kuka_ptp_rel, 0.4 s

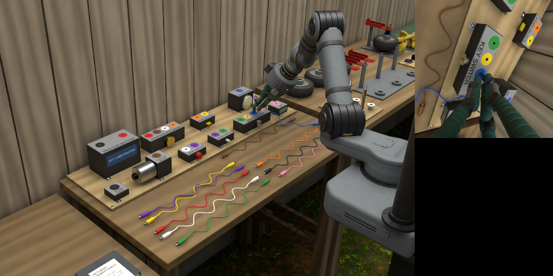R joints -6 44 38 102 52 32 -76, 685 -190 88, 56 8 -82, 28 92 28, 9. Torso joints 722. Base. Camera -401 1159 937, 61 -61 -50, -70 -71 1

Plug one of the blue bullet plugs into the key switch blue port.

PTP_REL {A1 -0.10, A2 -0.23, A3 1.87, A4 -0.71, A5 0.69, A6 -0.82, A7 -0.30}
GRIP(0.5)
